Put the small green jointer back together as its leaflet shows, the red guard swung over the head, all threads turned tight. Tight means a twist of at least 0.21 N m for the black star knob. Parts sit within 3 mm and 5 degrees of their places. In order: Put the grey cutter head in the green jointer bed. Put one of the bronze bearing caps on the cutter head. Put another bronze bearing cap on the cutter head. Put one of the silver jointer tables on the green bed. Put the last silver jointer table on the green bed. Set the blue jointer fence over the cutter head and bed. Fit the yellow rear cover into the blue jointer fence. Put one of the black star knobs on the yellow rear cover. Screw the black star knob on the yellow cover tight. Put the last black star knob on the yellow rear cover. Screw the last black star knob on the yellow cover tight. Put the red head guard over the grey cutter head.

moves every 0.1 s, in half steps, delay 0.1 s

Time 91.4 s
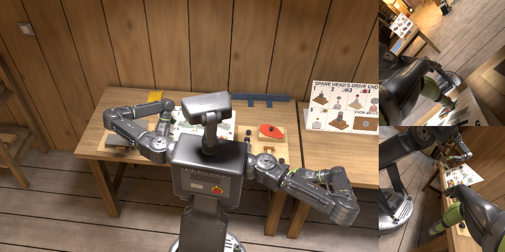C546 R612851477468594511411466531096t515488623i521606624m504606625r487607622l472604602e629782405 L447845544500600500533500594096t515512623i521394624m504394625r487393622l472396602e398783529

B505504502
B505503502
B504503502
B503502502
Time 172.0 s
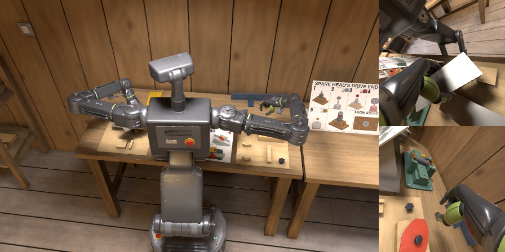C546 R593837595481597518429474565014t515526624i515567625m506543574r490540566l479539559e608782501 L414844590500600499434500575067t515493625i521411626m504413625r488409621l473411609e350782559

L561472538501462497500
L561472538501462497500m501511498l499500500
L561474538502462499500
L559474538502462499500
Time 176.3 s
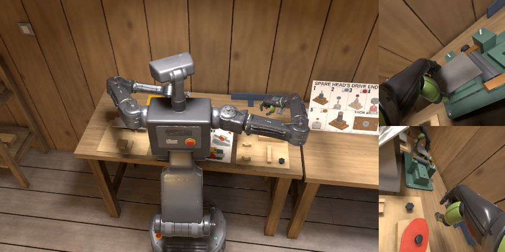C546 R593838594481597518429474565014t515526624i515567625m506543574r490540566l479539559e608782501 L468849624499600500485500401066t518493625i521410626m504413625r487410621l473411609e387790599

L495496493495506504500
L496498495
L497500497l500501500
L499504496e504502501
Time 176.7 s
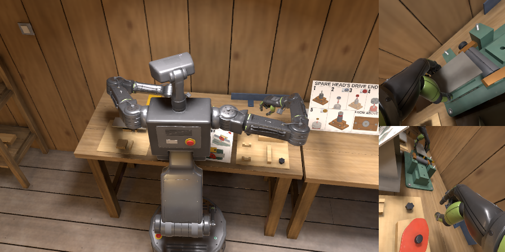C546 R593838594481597518429474565014t515526624i515567625m506543574r490540566l479539559e608782501 L467851623497600497482497402067t518493625i521410626m504413625r487410621l473412610e387790599

L499508498e504504501
L499508498t499459491l500503501e504506501
L499500496e503502501
L499492496500500500500e505496502
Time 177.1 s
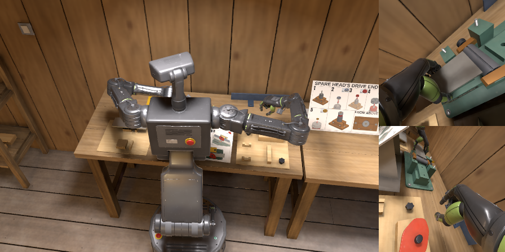C546 R593838594481597518429474565014t515526624i515567625m506543574r490540566l479539559e608782501 L467855623497600497482497402066t517493625i521411626m504413625r487410621l472412609e388792599

Le503498501
hold
hold
L497496499503500501500l501502500
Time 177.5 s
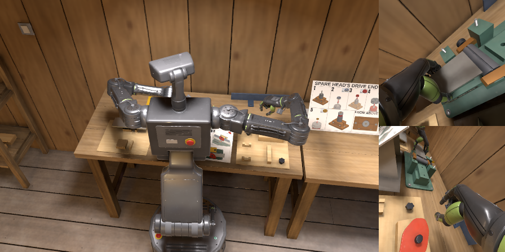C546 R593838594481597518429474565014t515526624i515567625m506543574r490540566l479539559e608782501 L467855623497600497482497402066t517493625i521411626m504413625r487410621l472412609e388792599

L497498499504500501500
L497498499504500501500
Ll500503501
hold
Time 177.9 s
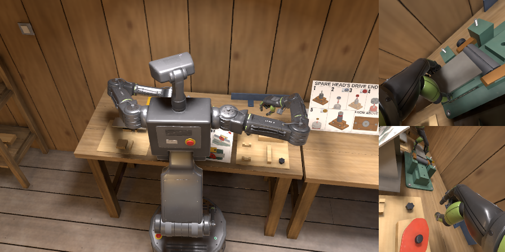C546 R593837594481597518429474565014t515526624i515567625m506543574r490540566l479539559e608782501 L467855623496600499482499402066t517493625i521411626m504413625r487410621l473412609e388793599

hold
L497508499t499479498i500511500m500505499r500503500l500501500
Lt500499500i500500501m500501500r500500501l500499500
Lt500502500i500497500m500497500r500497500l501500500
L497504499t500504500i500495500m500495500r500495500l501499500
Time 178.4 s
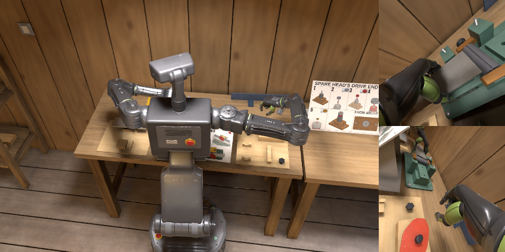C546 R593837594481597518429474565014t515526624i515567625m506543574r490540566l479539559e608782501 L467856623496600500482499402067t517494624i521410626m504413625r487410621l473411609e388793599

Lt500512499i500490499m500489500r500490500l500491497
R497496499 Lt499514499i500489500m500490500r500491500l499489496
Lt499509500i500496500r500496500
Lt499501500l499496498
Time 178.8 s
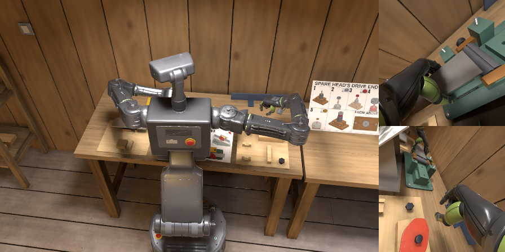C546 R593838594481597518429474565014t515526624i515567625m506543574r490540566l479539559e608782501 L467856623496600500482499402088t517505624i521400625m504404625r487401622l473404607e388794599

Li500503500
Lt499497500
Ll500501500
hold
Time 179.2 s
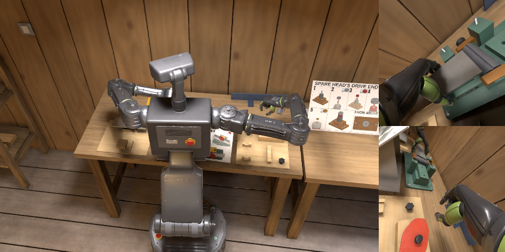C546 R593837594481597518429474565014t515526624i515567625m506543574r490540566l479539559e608782501 L467856623496600500482499402089t516506624i521402625m504401625r487400622l472400605e388794599

L497488499l500501501e501486504
L497476499l500499500
L496464499
L489454500
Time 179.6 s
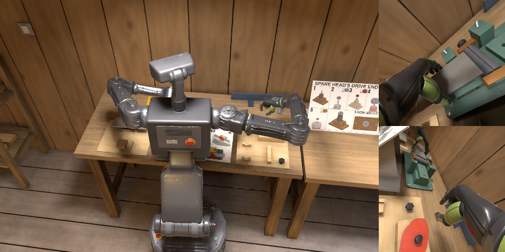C546 R593837594481597518429474565014t515526624i515567625m506543574r490540566l479539559e608782501 L467853623496600500482499402089t515505624i521401625m504401625r487400622l472400605e388791599

L474456503499500498500
L451462511
L428472512499498498500
L407478506e422476443
